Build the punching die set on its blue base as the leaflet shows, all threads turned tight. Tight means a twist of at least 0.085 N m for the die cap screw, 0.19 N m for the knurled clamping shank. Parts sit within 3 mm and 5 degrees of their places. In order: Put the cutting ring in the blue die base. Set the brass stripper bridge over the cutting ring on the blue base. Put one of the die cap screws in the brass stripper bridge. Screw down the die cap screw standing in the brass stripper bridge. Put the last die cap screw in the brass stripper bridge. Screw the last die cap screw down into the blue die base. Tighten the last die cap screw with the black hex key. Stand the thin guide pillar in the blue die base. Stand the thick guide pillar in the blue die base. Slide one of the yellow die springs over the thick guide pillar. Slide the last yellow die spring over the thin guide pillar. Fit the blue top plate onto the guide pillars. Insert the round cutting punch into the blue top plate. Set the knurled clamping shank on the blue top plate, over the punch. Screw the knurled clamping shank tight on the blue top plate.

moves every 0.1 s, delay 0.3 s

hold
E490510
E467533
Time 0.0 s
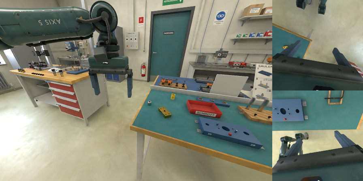C526 R648555294500600500599500485110e573501285 L479538321499600500401499515110e411496291 E509526

E441560
E427574
E437565
hold
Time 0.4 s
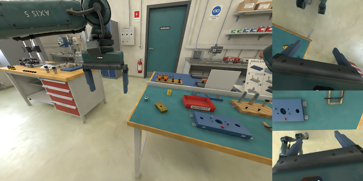C530 R643553305500600500600500491110e569499290 L472537320499600500400499508110e406495286 E505530

hold
hold
hold
hold
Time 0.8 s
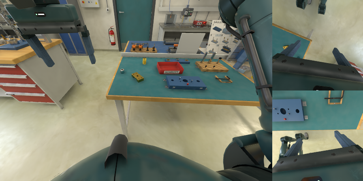C545 R619548340500600500599500516110e551494308 L450531313500600500401499484110e395489264 E491544

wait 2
R500499500 L500499500
R500495500e500495500 L500495500e500495500
R500488500e500488500 L500488500e500488500
R500481500e500481500 L500481500e500481500
R500476500e500478500 L500476500e501478500
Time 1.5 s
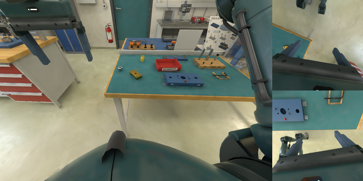C545 R618547341500600500599500517110e550493309 L449531313500600499402499483110e394489263 E490545

R500473500e501477499 L500474500e501477500
R500476500e501478499 L500476500e501478500
R500479500e500479500 L500479500e500480500
R500480500e500479500 L500479500e500479500
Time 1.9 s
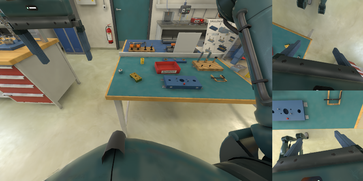C545 R618547342500600500599500517110e550493309 L449530313500600500402499483110e395489263 E490545

R500479500e500479500 L500479500e500479500
R500479500e500479500 L500479500e500479500
R500479500e500479500 L500479500e500479500
R500480500e500479500 L500480500e500479500
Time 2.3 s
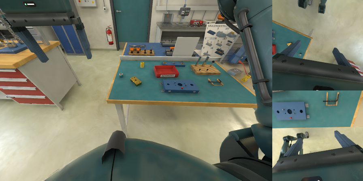C545 R618546342500600500599500517110e551493308 L449529313500600500402499483110e395488263 E490545

R500480500e500479500 L500480500e500479500
R500480500e500479500 L500480500e500479500
R500479500e500479500 L500479500e500479500
R500480500e499480500 L500480500e500480500
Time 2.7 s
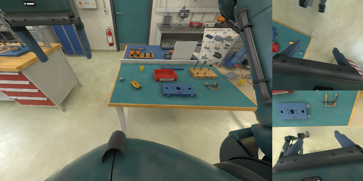C545 R618546342500600500599500517110e551493308 L449529313500600500402499483110e395488263 E490545

R500482500e499481501 L500482500e499481500
R500489500e499484502 L500489500e498484500
R500495500 L500495500
hold
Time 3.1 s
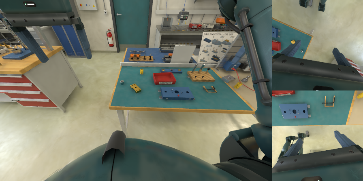C545 R618546342500600500599500517110e551493308 L449529313500600500402499483110e395488263 E490545

hold
hold
hold
R511500510499497492500
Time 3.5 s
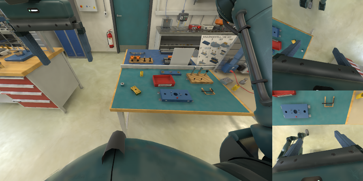C545 R618548341500600500599500517110e550494309 L449531313499600499402499483110e394489263 E490545

R521500521499495483500
R525500526498493479500
R524499527498493479500
R524498527498493479500
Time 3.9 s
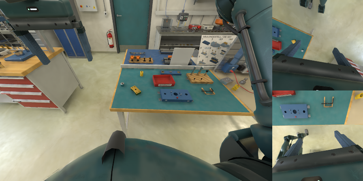C545 R620547343504600499598496518110e550495310 L449531313500600500402499483110e394489263 E490545

R523497528498492479500
R521496529498492478500
R519496530498491478500
R518495531498491478500
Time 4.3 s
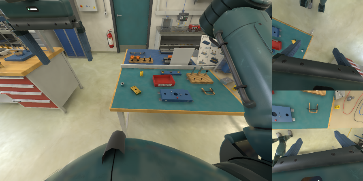C545 R630547354534594498590468529110e549503314 L449531313500600500402499483110e394489263 E490545

R517494532498490477500
R515494533498490477500
R512493533498490477500
R510493534498489476500e499525505
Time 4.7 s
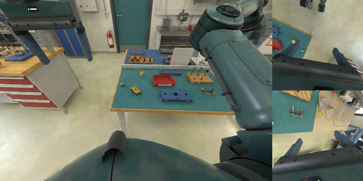C545 R639545367562579501571443541110e548513318 L449531313500600500402499483110e395489263 E490545

R508492534498488475500
R504492535498487476500
R501491535497487475500
R499491535497486475500
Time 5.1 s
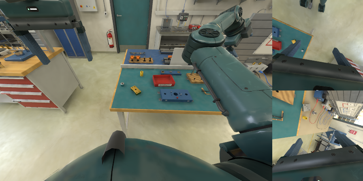C545 R644543381584554510542425552110e547524321 L449531313500600500402499483110e394489263 E490545

R496491535496485474500
R493490534496484474500
R490490533495484474500
R486491532494483474500
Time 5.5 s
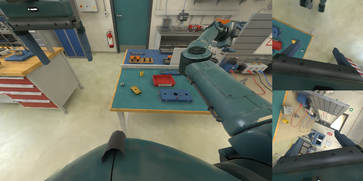C545 R645539395594522526503420559110e548537322 L449531313500600500402499483110e394489263 E490545

R482492532493482474500
R479491531492482474500
R476492529491482474500
R472493527490482474500
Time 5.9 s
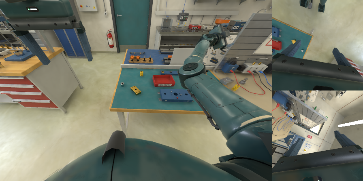C545 R641535410588490547460431561110e553551321 L449531313500600500402499483110e394489263 E490545

R468494525489483474500
R464495523488484473500
R461497521488484472500
R460499518488485473500
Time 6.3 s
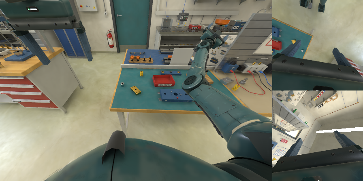C545 R630532422564469570424461552110e562562317 L449531313500600500402499483110e394489263 E490545

R460502515488487474500
R459503512489488475500
R459504509489489476500
R460507505490490477500
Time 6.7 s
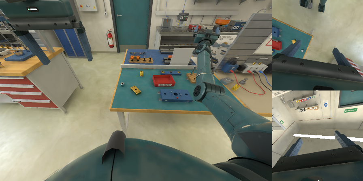C545 R614531431533465588407503536110e575567313 L449531313500600500402499483110e394489263 E490545

R461509503491490478500
R461512500491489478500
R462514497491489478500
R464518493491490480500
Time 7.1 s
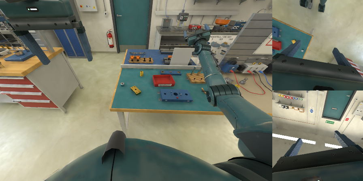C545 R598534435507473596410540518110e585565310 L449531313500600500402499483110e394489263 E490545

R464521491491490481500
R462525486490489481500
R462529482488489482500e519481490
R462535475485489482500e517484491
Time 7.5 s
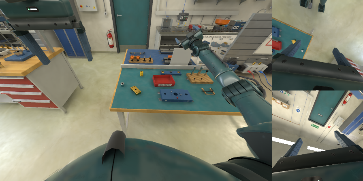C545 R582541435487487598426567499110e596558306 L449531313500600500402499483110e394489263 E490545

R462538469482490482500e516485490
R467537463479491482500
R471533459477492484500
R477528458477493485500
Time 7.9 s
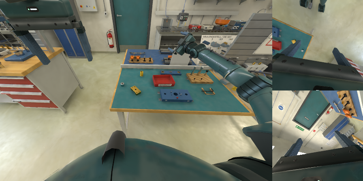C545 R567553427471510595448582476110e603551303 L449531313500600499402499483110e394489263 E490545

R482523457478494486500
R487518456478494487500
R490515454478494488500
R493511453479494488500
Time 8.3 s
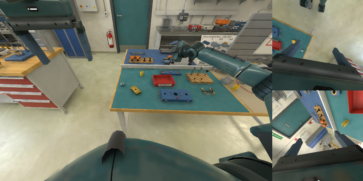C545 R555568411468546583472579446110e609545299 L449531313500600499402499483110e394489263 E490545

R495508453480493489500e503488498
R498505453480493489500e502487499
R501503452480493489500
R503501450480493489500
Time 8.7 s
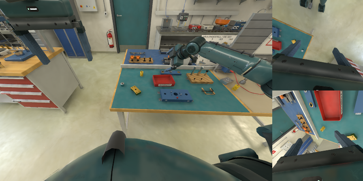C545 R551575391473574562491562422110e611541298 L449531313500600499402499483110e395489263 E490545

R504499451481493489500
R506496452482493489500
R508494454482493490500e500490499
R509492456483493490500e500487499
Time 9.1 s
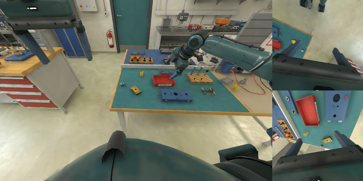C545 R551577370482592535508537407110e612537297 L449531313500600499402499483110e395489263 E490545

R510492460484493490500
R506494475490496494500
R502497491
hold
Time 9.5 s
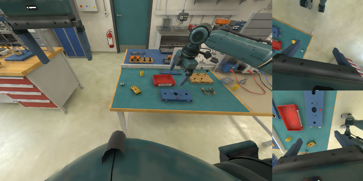C545 R555574350494599510521511403110e613532296 L449530313500600499402499483110e395489263 E490545

R499499501500500500500
hold
B501498499
B503494498
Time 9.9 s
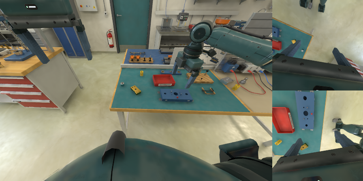C545 R556573344500600501525501403110e613531295 L449530313500600500402499483110e395488263 E490545

R501500501 B506490496
B509486495
B511482493
B513478492
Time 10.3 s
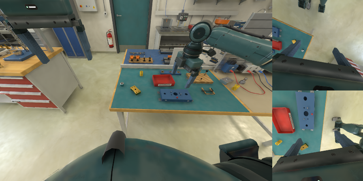C545 R556573344500600501525501403110e613531296 L449530313500600500402500483110e395489263 E490545

B515475490
B517472489
B518469488
B520466487
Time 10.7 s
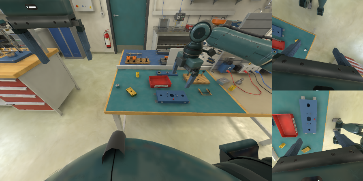C545 R556573344500600501525501403110e613531296 L449530313500600500402500483110e395489263 E490545

B521465487
B522463486
B523462485
B523461485
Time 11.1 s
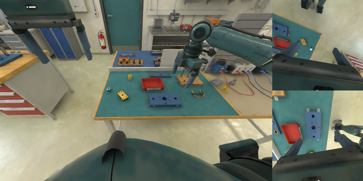C545 R556573344500600501525501403110e613531296 L449530313500600500402500483110e395489263 E490545

B524460485
B524459485
B523460485
B522461485
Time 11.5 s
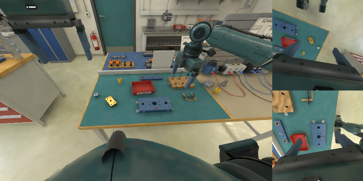C545 R556573344500600501525501403110e613531296 L449530313500600500402499483110e395489263 E490545

B522463485
B521465486
B520467487
B518469488
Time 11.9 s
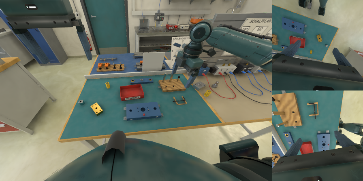C545 R556573344500600501525501403110e613531296 L449530313500600499402499483110e395489263 E490545

B517472489
B515475491
B513478492
B510482493
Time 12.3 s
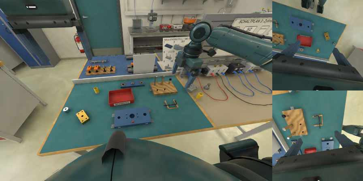C545 R556573344500600500525501403110e613531296 L449530313499600499402499483110e395488263 E490545

B508486494
B506491496
B504495498
hold
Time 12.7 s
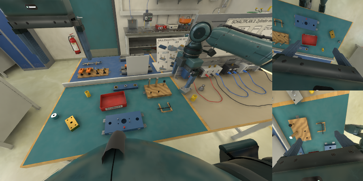C545 R556573344500600500525501403110e613531296 L449530313499600499402499483110e395488263 E490545

hold
hold
hold
hold
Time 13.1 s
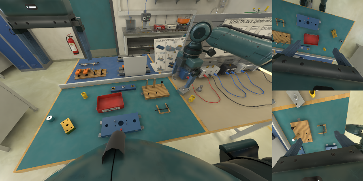C545 R556573344500600500525501403110e613531296 L449530313499600499402499483110e395488263 E490545

L483518501500497500460
L467535501500493500460
L457544501500492500460
L458543501500492500460e473524484
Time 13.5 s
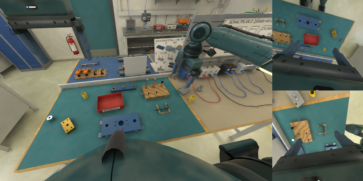C545 R556573344500600501525501403110e613531296 L449530313499600500402499482110e395489263 E490545

L460543501500492500460e476522483
L460543502500492500466
L459542502500492500500
L459542502500492500500
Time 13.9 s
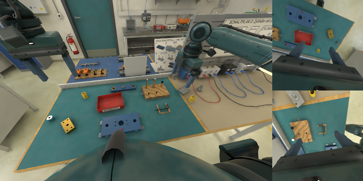C545 R556573344500600501525501403110e613531296 L432548313500600499404499471078e384498258 E490545

L459543501500492500500
L460543501501492500500
L460542502501492500500e489519486
L460542502500492501500e491518488
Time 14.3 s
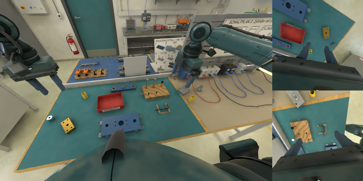C545 R556573344500600501525501403110e613531296 L415567314500600499408500460049e375509252 E490545

L459542502500492501500e491524489
L459542501500492500500
L459542501500492500500
L459543501500492500500
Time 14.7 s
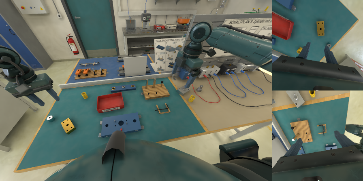C545 R556573344500600501525501403110e613531296 L398585315500600499414500450049e370518246 E490545

L459542502501492500500
L462539502501493501500e499516502
L475526501500495501500e499513501
Le500505501
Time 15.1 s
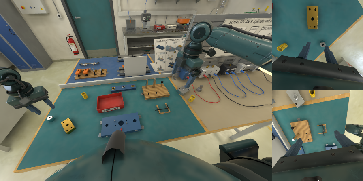C545 R556573344500600501525501403110e613531296 L380603315500600499420500440049e367527244 E490545

hold
L501499500
L500500500
L500507500
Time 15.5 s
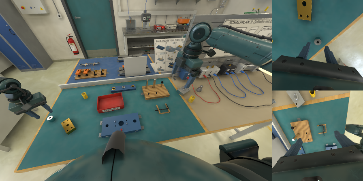C545 R556573344500600501525501403110e613531296 L372612315500600500424500436049e367532244 E490545

L500514500501500500500
L499517500
L498516500
L499510500
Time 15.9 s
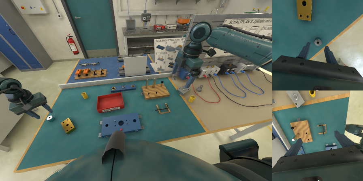C545 R556573344500600501525501403110e613531296 L372613315500600500424500436049e367532245 E490545

L500504500
hold
hold
L500503500
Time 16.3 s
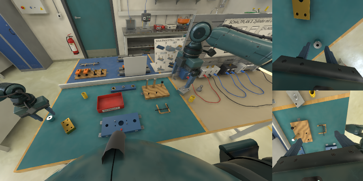C545 R556573344500600501525501403110e613531296 L371619315500600500424500436049e367534246 E490545

L500507500
L500510500
L500511500
L500508500
hold
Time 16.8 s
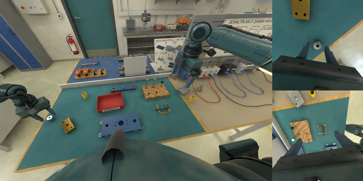C545 R556573344500600501525501403110e613531296 L371621315500600501424500436049e367534246 E490545

hold
L500500500500500500460
L500500500500500500460
L500500500500500500460
hold
L500500500500500500460
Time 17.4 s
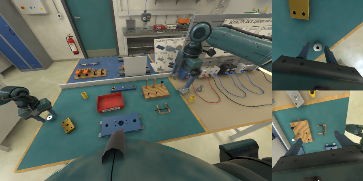C545 R556573344500600501525501403110e613531296 L371623315500600501424500436049e368535247 E490545

L500500500500500500465
hold
hold
hold
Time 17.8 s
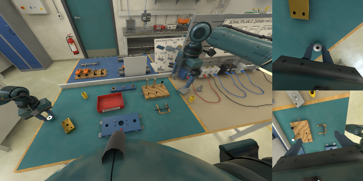C545 R556573344500600501525501403110e613531296 L371623315500600501424500436030e368535247 E490545

hold
L509487499
L519476498
L535473498
L548480496e501491502
L556487496e504491511
L557492496e505491514
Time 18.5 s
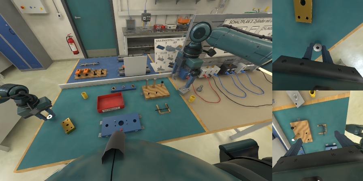C545 R556573344500600501525501403110e613531296 L375619315500600501424500436029e367534245 E490545

L558495496
L558495495
L558496495
L558496495
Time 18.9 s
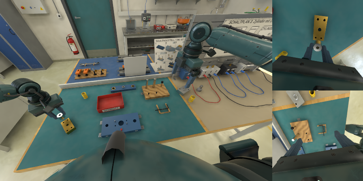C545 R556573344500600500525501403110e613531296 L397612313499600501424500436029e368530249 E490545

L557496495e518493533
L558496495e523492536
L557496496
L557496496499500499500
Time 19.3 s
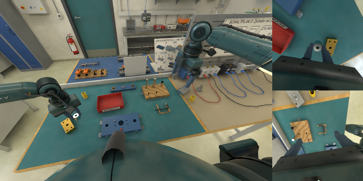C545 R556573344500600501525501403110e613531296 L421610312499600501424500436029e373528260 E490545

L557495495
L557496495
L557496496
L555498496e544498531
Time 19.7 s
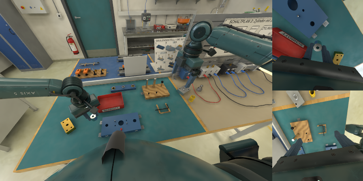C545 R556572344500600501525501403110e613531296 L445609310500600500424500436029e384526275 E490545

L545508497
L532518498
L516516498
L505506500
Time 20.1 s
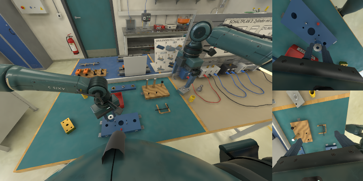C545 R556573344500600501525501403110e613531296 L469608308500600500424500436029e401526289 E490545

hold
hold
L500502500
L500504500
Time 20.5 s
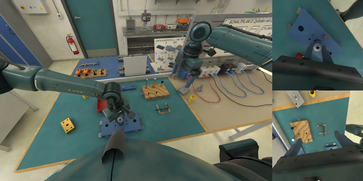C545 R556573344500600501525501403110e613531296 L478613307500600500424500436029e409529294 E490545

L500505500
L500505501
L500506501
L500505500
